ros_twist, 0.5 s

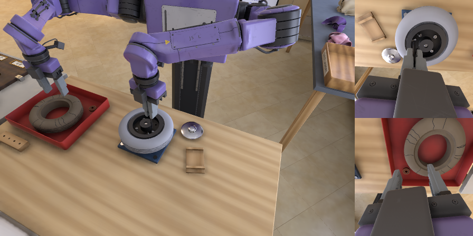R 430 -420 171, 0 0 -100, 0 -100 0, 56. L 471 -49 183, -1 1 -100, -33 -94 -1, 8. Base. Camera 888 120 637, -67 -13 -73, -21 98 2

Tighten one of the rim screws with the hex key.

right_twist: {linear: {x: 0.000, y: 0.000, z: 0.000}, angular: {x: 0.00, y: 0.00, z: 0.00}}
right_gripper: {position: 0.056}
left_twist: {linear: {x: 0.001, y: -0.005, z: -0.029}, angular: {x: -0.01, y: 0.00, z: -0.02}}
left_gripper: {position: 0.000}
cmd_vel: {linear: {x: 0.000, y: 0.000}, angular: {z: 0.000}}
